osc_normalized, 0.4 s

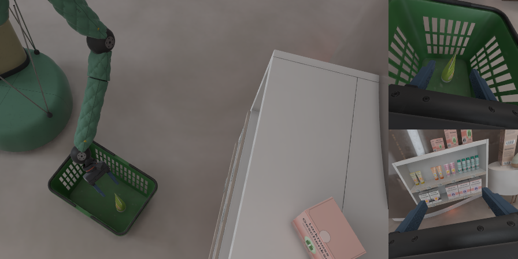R 674 -201 1098, 78 62 -11, 62 -78 1, 110. L 698 189 209, 77 21 -60, 27 -96 0, 70. Camera 1340 109 2193, -32 26 -91, 51 86 6

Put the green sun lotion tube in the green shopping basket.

[0.000, 0.000, 0.000, 0.000, 0.000, 0.000, -1.00, -0.107, -0.027, 0.561, 0.000, 0.000, 0.000, -0.27]
